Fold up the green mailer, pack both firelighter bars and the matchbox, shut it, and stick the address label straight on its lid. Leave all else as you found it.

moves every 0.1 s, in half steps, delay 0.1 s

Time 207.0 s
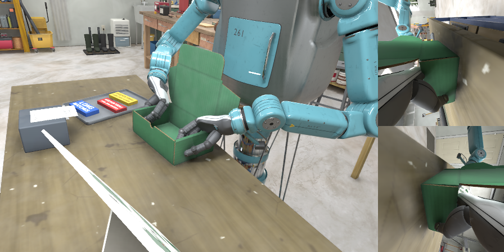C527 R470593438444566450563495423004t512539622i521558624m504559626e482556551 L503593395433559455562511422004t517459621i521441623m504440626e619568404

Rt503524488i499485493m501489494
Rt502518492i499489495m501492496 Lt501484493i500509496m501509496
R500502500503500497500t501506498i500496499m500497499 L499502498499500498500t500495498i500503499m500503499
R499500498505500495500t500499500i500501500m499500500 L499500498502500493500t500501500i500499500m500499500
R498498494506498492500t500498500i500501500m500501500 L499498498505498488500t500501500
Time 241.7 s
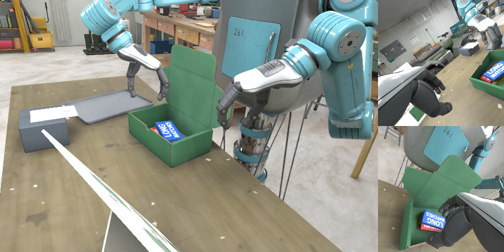C527 R473567426500600500600500495059t515510624i521584626m504584625e459508490 L526557369478597511593517533034t515477624i521429626m504428625e602566396

R434494539501554496500
R440494539502554491500e477498575
R447496540504552484500e484498569
R451496540505550480500
R455498539505550480500
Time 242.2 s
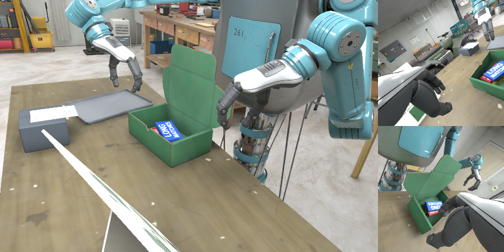C527 R457565437509600501585493447059t515510624i521584626m504584625e452507510 L526557369478597511593517533034t515477624i521429626m504428625e602566396

R457498541504550478500
R457498541502550479500
R455498541502550479500
R455498541504550478500e502500560
R457498541504550478500e503498555
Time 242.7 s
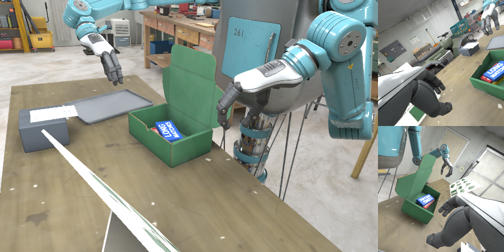C527 R446564448528596496549482415059t515510624i521584626m504584625e451510528 L526557369478597511593517533034t515477624i521429626m504428625e602566396

R457498541504550478500e508500558
R458498543504548478500e512500559
R458498543504548478500e510498553
R463500539503544481500
R468500534503540482500
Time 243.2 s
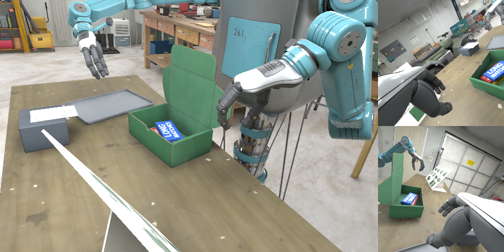C527 R435564458543589483502480402059t515510624i521584626m504584625e453510543 L526557369478597511593517533034t515477624i521429626m504428625e602566396

R476498525503530487500
R483498515502518491500
R491500506501508496500
hold
hold
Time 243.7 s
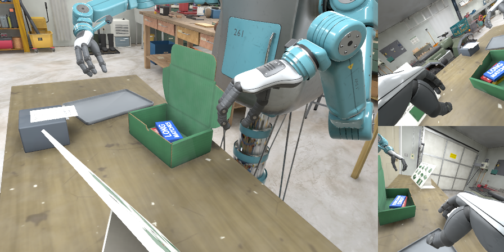C527 R430563463547585476481483403059t515510624i521584626m504584625e455509550 L526557369478597511593517533034t515477624i521429626m504428625e602566396

hold
B496500500
B483500499
B468500498
B457500498
R505496505 B454499498
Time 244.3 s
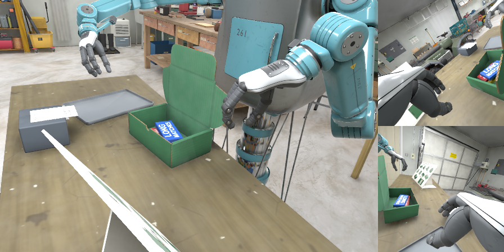C527 R435564467547585476481483403059t515510624i521584626m504584625e460509554 L531558373479597511593517533034t515477624i521429626m504428625e607566400

B460499498
B473500499
hold
R496502495500500500500
hold
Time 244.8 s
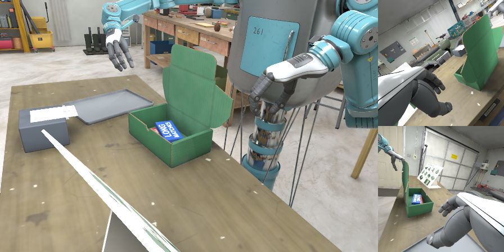C527 R450563480546585475480483404059t515510624i521584626m504584625e474509567 L545557386478597511593518532034t515477624i521429626m504428625e620566412

hold
hold
hold
hold
hold
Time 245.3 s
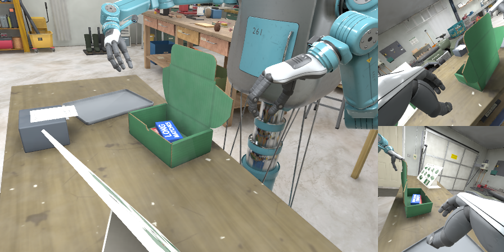C527 R449563479546585475480483404059t515510624i521584626m504584625e474509566 L544557385478597511593517532034t515477624i521429626m504428625e620566411

hold
R509494495498504494500t500504500i500497500m500497500 L499498502504498501500t500499500i500501500
R518486489495508489500t500509500i500492500m500491500 L495498504509496502500m500501500
R531478483491514482500t500512500i500488500m500488500 L492496508513492503500
R541470476489520474500t500507500i500492500m500493500e515508531 L491494511518490505500
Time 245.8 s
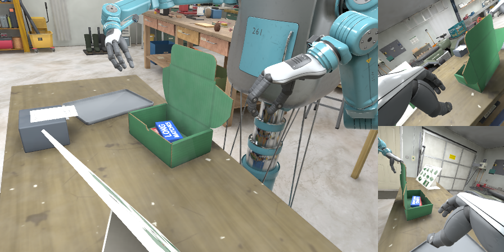C527 R450562478549583473477482404053t516513625i521581626m504581625e474509567 L543557386477596514592517534033t516477624i521430626m504428625e619566411

R552462471487524468500t500508499i500495499m500498499e518516535 L487490514523486508500
R558458468484528465500t499500500i500497500m500498500e517516533 L483490515527484507500
R559456465484528463500t499500500i500499500m500499500e520514534 L482488517531482508500
R559458465484528463500t501509498i500492498m500495499e518514528 L482490519531482508500
R561458465482528464500t500501500i500499500m500498500e517514524 L482490519531482508500e488506516
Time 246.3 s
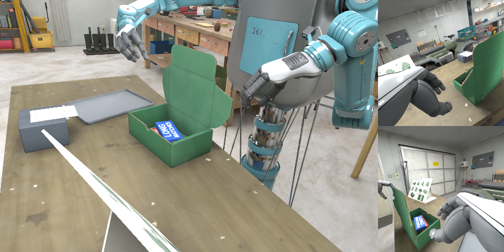C527 R465551469561562451451481415036t515521624i521572626m504572625e478512576 L539554390469590531586513549032t516476624i521430626m504429625e613568415

R561458467482528465500t500506499i500496499e514514521 L484490519529484509500e504504505
R558462468485526467500t501511498i499493499m500496499e512514513 L486492516525486508500e513502501
R550464472488524470500t500498500i500502500m500500501e506508507 L489494513520488505500e514500498
R535474478490518478500t500495501i500504501m500501500e500502500 L492496510516492504500e509500502
R525484485492510486500 L495498505511494503500
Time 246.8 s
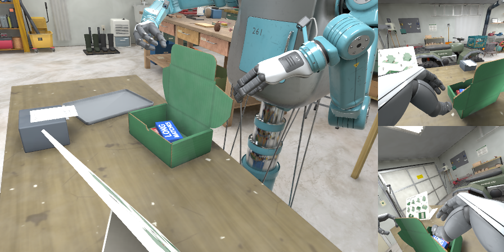C527 R480539460561534429427490433020t516531623i521564624m504568625e482515580 L535552395457577547577504563032t516476624i521430626m504429625e613569417

R512492492496504493500m500501500 L497500503
R503496497499502496500
hold
hold
R506504492 L495506504
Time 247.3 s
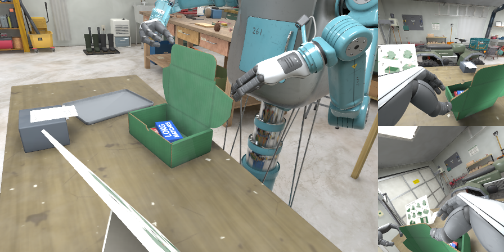C527 R483537458559527424423493437032t515524624i521570625m504571625e481515580 L534551396455574550576502565032t516476624i521430626m504429625e613569418

R512506484 L490514509
R518510474502500499500 L485522514e513506509
R523512469 L482528519e524504504
R524512466501498498500 L481532522e519506509
R523512469 L481530522e507508519
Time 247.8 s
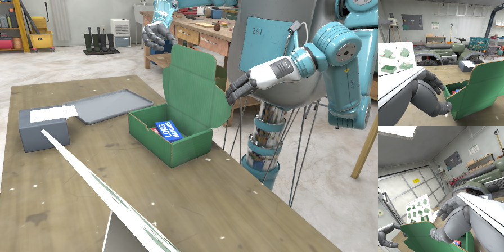C527 R487538453560528425423494437032t515524624i521570625m504571625e478513575 L531556399455574550576502565032t516476624i521430626m504429625e616570420

R518510474 L482524517
R515508479502500499500 L487518512
R509504489 L493510506
hold
R500500500 L501500502
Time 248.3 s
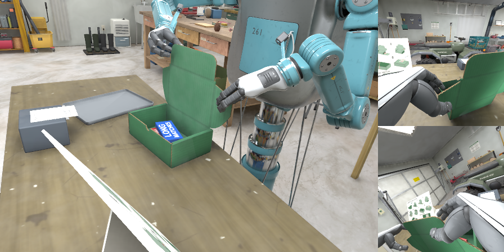C527 R492541447561528426423496436032t515524624i521570625m504571625e475513567 L527561403455574549576502565032t516476624i521430626m504429625e617572424

hold
hold
hold
Rt500505500i500495500m500495500 Lt500496500i500506500m500505500
hold
Ri500495500m500495500 Lt500496500i500506500m500505500
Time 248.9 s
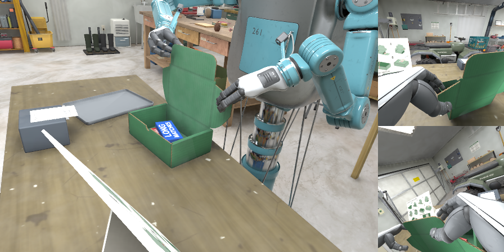C527 R492541447561528426423495436030t515524624i521569625m504570625e475513567 L527561403455574549576502565030t516476624i521431626m504430625e617572424

Rt500504500i500495500m500495500 Lt499496500i500506500m500505500
Rt500503500i500495500m500495500 Lt499496500i500506500m500505500
Rt500504500i500495500m500495500 Lt500496500i500506500m500505500
Rt499504500i500495500m500495500 Lt500496500i500506500m500505500
Rt499504500i500495500m500495500 Lt500496500i500506500m500505500
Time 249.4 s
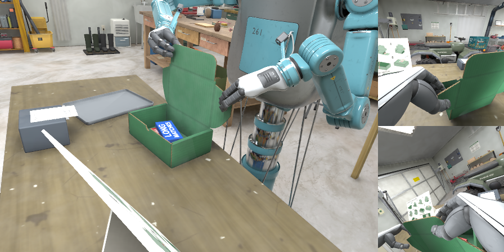C527 R492541447561528426423495436015t516531624i521561625m504561625e475513567 L527561403455574549576502565015t515469624i521441626m504438625e617572424

Rt500504500i500495500m500495500 Lt500496500i500507500m500505500
Rt500504500i500494500m500495500 Lt500496500i500502499m500505500
Rt500504500i500494500m500495500 Lt500496500m500505500
Rt500504500m500495500 Lt500496500m500505500
Rt500504500i500498499 Lt500495500
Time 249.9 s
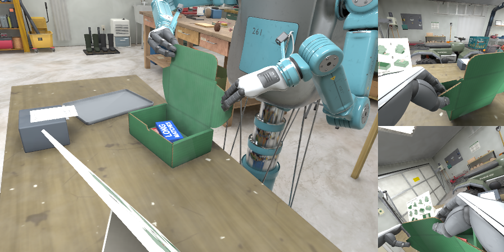C527 R492541447561528425423495436002t515536624i521553626m504554626e475513567 L527561403455574549576502565003t515464624i521447625m504446625e617572424

Rt500505498i500495498m500498499 Lt500495498i500503499m500501499
Rt501514495i499490496m500496497 Lt501487495i499509497m501504497
Rt503521491i498485494m501493496 Lt502480491i499514494m501507495
R499500498503500495500t503522491i498484493m501493496 Lt502479491i499514494m501508496
R495500497508500490500t503522491i499484493m501492496 L499500498500502500500t502479491
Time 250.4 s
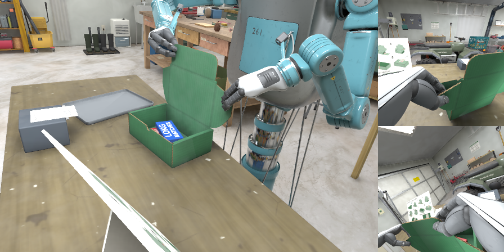C527 R492541447561528426423495436000t515538624i521551626m504552625e475513567 L527561403455574549576502565000t515461624i521448625m504448625e617572424

R494502493517500479500m500492496
R491502490526500468500e482418464 L498498499500502500500m500508496
R489504489533500462500t503523490e483402455
R487506489538500456500
R487508489539500454500 L500500500499502502500
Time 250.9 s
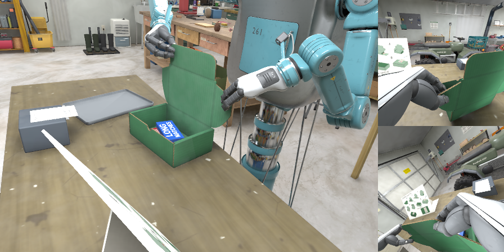C527 R490541445567526430425524438000t514538624i519549625m504552625e471498561 L527561403456574550576502564000t516461624i523448625m504448625e616571423

R484510488539500454500i500487494e497444451
R484512488539500454500e498468455 L502500501499500502500
R487516489540500456500t506524490i500490495e495494460 L503500503497500503500
R489520491539498454500e493512460 L503500503497500503500
R490524492539500454500i500493497m500489495e493528460 L503500503497500503500e502502501
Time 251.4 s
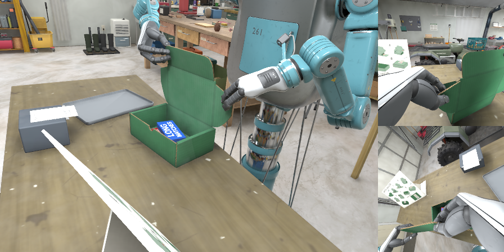C527 R486542442576519438446571454000t512536624i519546624m504554626e470486549 L527561403455574549577505564000t516461624i523448625m504449625e618572424

R492526494539500454500e494538462 L502500501497500505500t502479491i497514494m501506497e508502508
R493528498539498454500e494548462 L502500501497500505500e509500512
R498528501539498452500e496556462 L503500503497500503500
R501530502539500452500t508526490m501491495e499556459 L503500503497500503500
R501528502539500454500e503560458 L502500501497500503500
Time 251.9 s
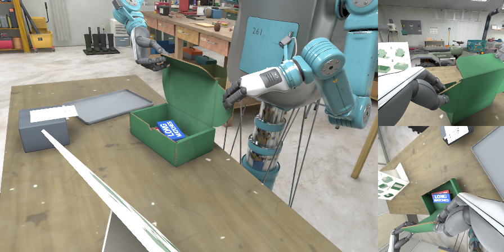C527 R484547440582506443482597485000t512536624i519547624m503553626e469496538 L528561404452574547576509564000t517461624i523448625m505449625e619573426

R505528503537500455500e507564459 L502500501497500503500
R508530506537500455500e509568458 L502500501
R510530508539498452500e516568458 L502500501499500502500i496515493
R513530509537498453500e520566459 L501500502499500502500
R516528512535500455500e522562465 L501500502499500502500
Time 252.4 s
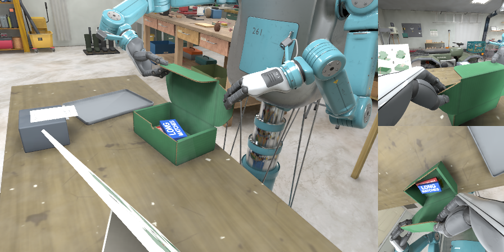C527 R485553441581492443523595520000t512536624i519547624m503553626e471512527 L529561404450574545576512564000t516461624i523448625m505448625e621573428

R516524512529500463500e519552472
R513520509522498473500e519542478 L502502501
Re512528491
R502502499498500501500 L500502500
R499496496487500514500e497504518 L498502499
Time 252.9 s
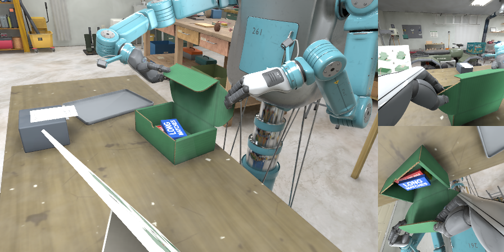C527 R487557443578483440548578540000t513537624i519548624m503553626e475523521 L529561405449574545576514564000t515460624i519448625m505448625e622573428

R494490493476500527500 L497502497501500498500
R492486492470500535500t508525489i501491496 L497500497503500497500
R491482490465500541500 L497500497503500495500
R491480490464500543500 L495500497503500495500
R492478492464500543500 L495500497505500495500
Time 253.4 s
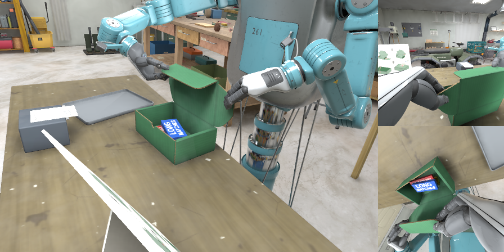C527 R486555442581491443526594521000t514538624i521549625m503552625e473521529 L529561404451574546576511564000t515460624i519448625m505449625e620573427

R494478493464500543500 L495500497
R496478495466500542500 L495500497503500497500
R497478497467500540500 L496500499503500495500
R499480498469500538500e497484540 L496500499503500495500
R500484500473500530500e499488534 L497500497
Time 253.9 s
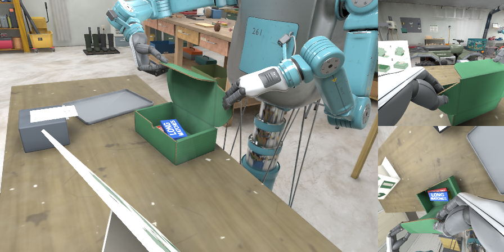C527 R484549441582505443486598489000t515538624i522550625m503552625e471518541 L528561403454574549577505564000t515460624i519448625m505448625e618572424

R500488500481500522500 L498500499502500499500
R500492500489500513500 L499500498502500499500
hold
hold
L500502500
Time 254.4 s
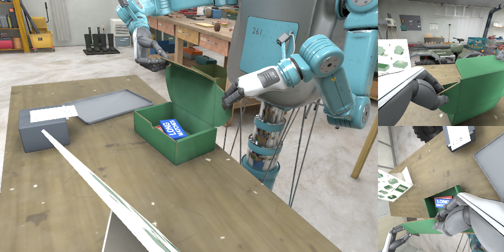C527 R484547440581511442469591474000t515538624i522550625m503552625e471516546 L527561403455574550577504564000t515460624i519448625m505448625e617572424

hold
Rt504524490i498488495m502491495
hold
R498502499 L500500500
Lt502480492
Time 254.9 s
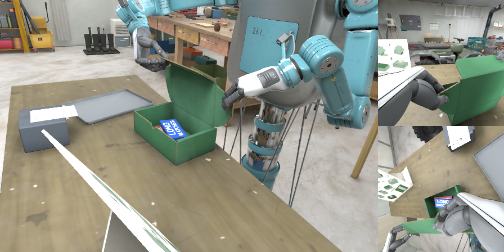C527 R484547440581511442469591474000t515539624i521550625m504552625e471516546 L527561403455574550577504564000t515460624i519448625m505448625e617572424

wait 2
Rt502512496i499494498m500495498
Rt499500500i500499500m500499500
Rt500499500i500501500m500501500
Rt500499500i500502500m500502500
Rt501499499i500504500m500503499
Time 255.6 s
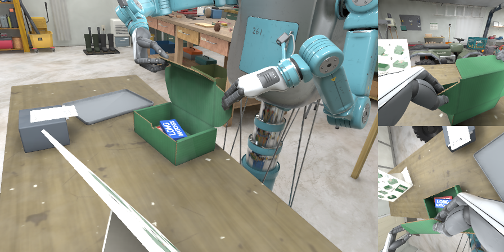C527 R484547440581511442469592474001t514536625i521550626m504553626e471517546 L527561403455574550577503564000t515461624i519448625m505449625e617572424

Rt501499499i500505500m500503500
Rt501493499i500511499m500509500
Rt501486499i501524497m500513500
Rt500486500i501521498m500513500
Rt500494500i501513500
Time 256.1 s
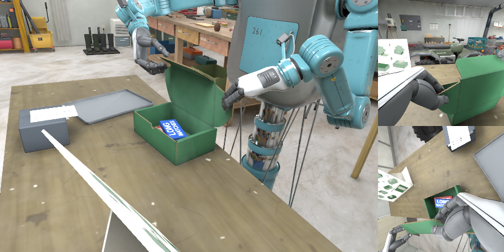C527 R484547440581511442469592474023t515526624i521564624m504564625e471517546 L527561403455574550577503564000t515461624i519448625m505449625e617572424

Rt500500501i500502502
hold
R493498506499500502500
R481494515497500505500
R468490527492500508500
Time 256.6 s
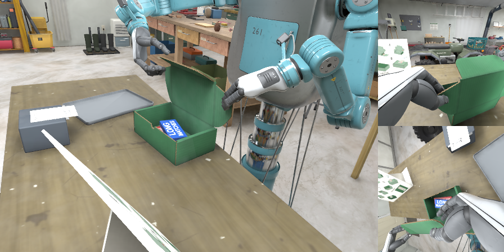C527 R483547441581512442468591474032t515523625i521570626m504570625e471516547 L527561403455574550577503564000t515461624i519448625m505449625e617572424

R457486539487500514500
R459482547481500522500
R470476550475500532500
R485480550476498540500
R495488543479494545500
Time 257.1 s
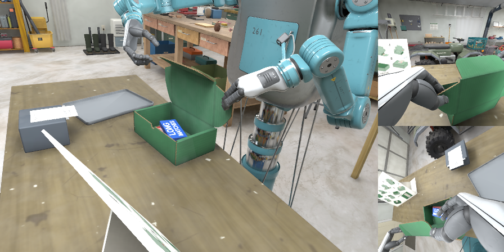C527 R474542452578519440451577460032t515523625i521570626m504570625e472515559 L527561403455574550577503564000t515461624i519448625m505448625e617572424

R503500534486494547500
R509508526493494550500
R512514522497492551500
R514516519497492551500
R514518521497492551500
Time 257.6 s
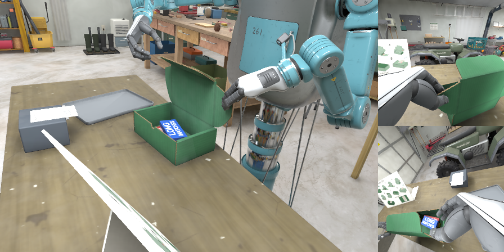C527 R475545460567547442425544450032t515523625i521570626m504570625e476512572 L527561403455574550577503564000t515461624i519448625m505448625e617572424

R516518521497492551500
R516516521499494548500
R515516519498494546500
R511514516498494538500
R507510511499496527500
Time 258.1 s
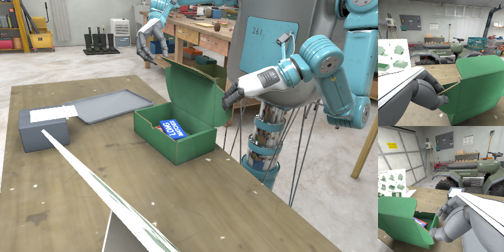C527 R478550466544570444417507444032t515523625i521570626m504570625e480511579 L527561403455574550577503564000t515461624i519448625m505448625e617572424

R504506505500498516500
hold
hold
hold
R509510494501500498500
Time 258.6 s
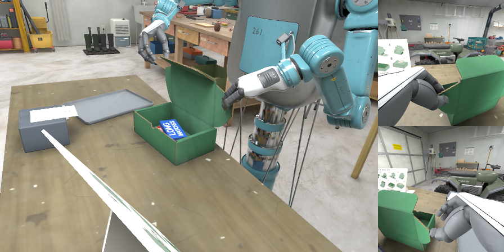C527 R478551467537574444418498443032t515523625i521570626m504570625e481511581 L527561403455574550577503564000t515461624i519448625m505448625e617572424

R517522485505500495500
R523534477506502492500e485516469
R524538475508502492500
R522534475506502492500
R518528481506502492500
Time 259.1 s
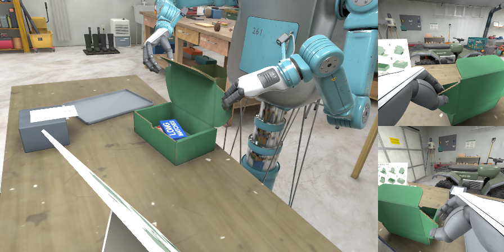C527 R484559462541575447417506444032t515523625i521570626m504570625e478515575 L527561403455574550577503564000t515461624i519448625m505448625e617572424

R510516491
hold
R500500500
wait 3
Rt500506500i500494500m500495500 Lt503477490i500518491m500507496
Lt503476489m500508496
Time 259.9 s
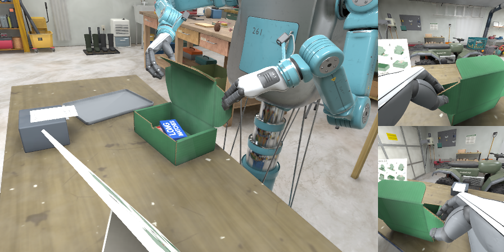C527 R485561460543574449417509445032t515523625i521570626m504570625e477517571 L527561403455574550577503564000t515461624i519448625m505448625e617572424

Rt500506500i500494500m500495500
Rt500505500i500494500m500495500 Li498515493
Rt500505500i500494500m500495500 Li497514494
Rt500505500i500494500m500495500 Li498516492
Rt499505500i500493500m500495500 Li501519490
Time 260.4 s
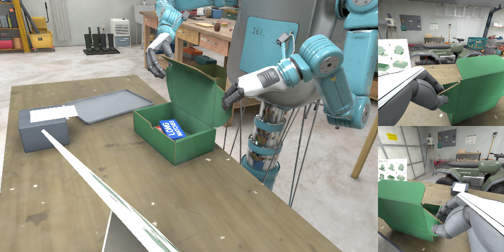C527 R485561461543574449417509445014t516532625i521560626m504562625e477517572 L527561403455574550577503564000t515460624i520448625m504448625e617572424

Rt499505500i500493500m500495500 Li498516492
Rt500505500i500493500m500495500 Li497514493
Rt500506500m500495500 Li499517492
R499500498500496500500t500501500m500495500 L499500498499504498500i501519490
R497502497500490500500t500506498i499493498m500499499 L497500497501510498500
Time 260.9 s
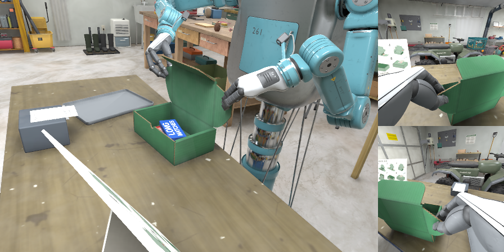C527 R485561461543574449417509444001t515537625i521553627m504554626e477517572 L527561403455574550577503564000t515460624i520448625m504448625e617572424

R492502494498480501500t502517493i499486494m500497497 L495500497503520497500i499517492
R489502491496468501500t503528488i498481492m500494496 L493500496505530495500
R486502487496460501500t503530486i497479490m500493496 L490502494505538495500
R483502484496454501500 L488502493505544495500
R485502483495452504500m501494497 L486500495503548495500
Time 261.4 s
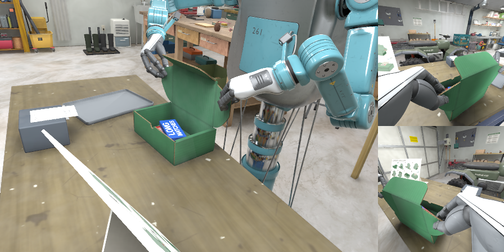C527 R483562459554574460434507425000t515539624i522551626m504552624e476514569 L526561402472574561590498543000t515461624i521449625m504449625e613568415

R487500483495450505500 L484500496498548499500
R494500485496450507500 L485498500495548504500m500506497
R498498484494450508500 L486498502493548506500
R500498484494450508500 L484498502493548506500
R502498483496450509500 L483498505491548505500i499517491m500504497
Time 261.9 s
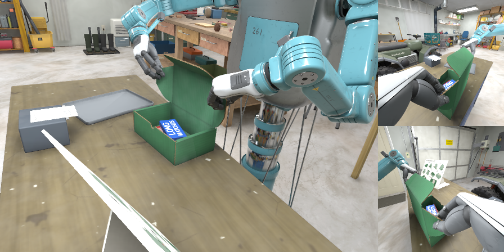C527 R481561455563576483474501404000t516539624i522551626m504551624e473518558 L523561402501576565600500499000t516461624i521448625m504450625e603559403

R503498482497450511500 L483496507489546505500e457458472
R505496482495450514500 L484496509489546507500e461454471
R508496483495450514500 L484496511489546507500m500503499e463450473
R508496483495452514500 L485496512488546508500e461452480
R510496483496452516500 L488496516486546508500e462452483
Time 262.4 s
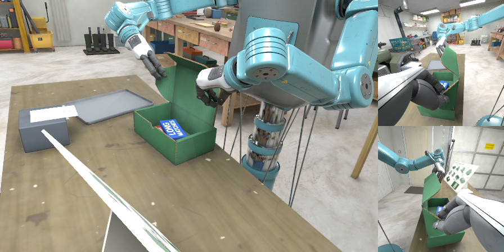C527 R482561452557582509519497402000t516539624i522552626m504551624e472520539 L520561404522582553590503457000t516461624i520448625m503450624e591547396

R514496484497452518500 L488496518484546509500e465452485
R519496485495454518500 L489496520484546509500e466456491
R521496484495454518500 L492496523484544509500e467460494
R523496485495454520500 L493496527484544509500e472460495
R525496487495454520500 L495496528482544509500e474460497
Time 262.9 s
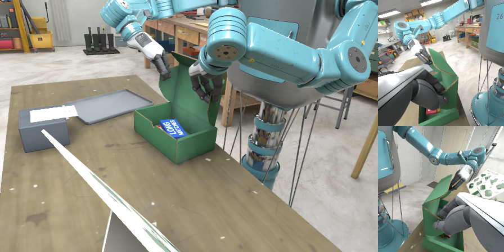C527 R486560448536590525559500419000t516539624i522551626m504552624e473517522 L517560408533590528564500423000t516461624i520448624m503450625e581535392

R526496491497456518500 L497496528484542509500e477464498
R525498491497460518500 L497498528486540508500e477470500
R523498494498468515500 L498498521487532506500e482476501
R517498495499476511500 L498498517491522505500e488482501
Le496488499
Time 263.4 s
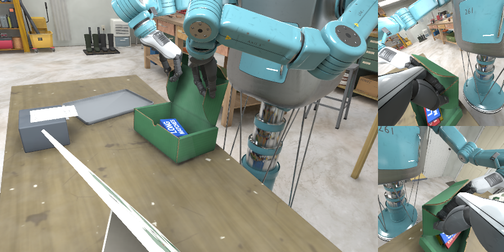C527 R491560446511594531583509445000t515539624i522551626m504552624e476513511 L517559414533594503535491407000t515461624i520449624m503449625e575526392

R498498499499504498500 L499500498502496499500
R490500501500518494500 L501500489506484498500
R483502505499528490500 L502502483510472497500
R479502506500536485500 L500502477513464494500t501475489
R475502509502542483500e486512541 L501502473517458493500
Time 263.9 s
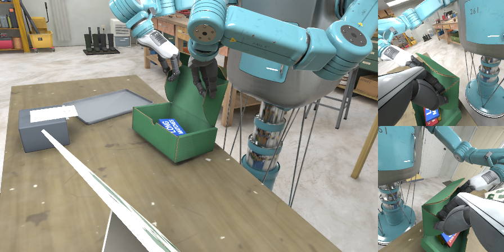C527 R489560446519594530576505435000t515539624i522551626m504552624e476514513 L517559412533594511546495411000t515461624i520449624m503449625e577525391

R474504509503544482500e488512547 L503504472517456493500
R476504511503546482500e487510549 L503504474517454493500
R478506510503544482500t504528487i496479490m500492496 L504506476516454491500
R478506512505544482500 L506506478516456489500
R480506512505544482500 L507506479516456489500
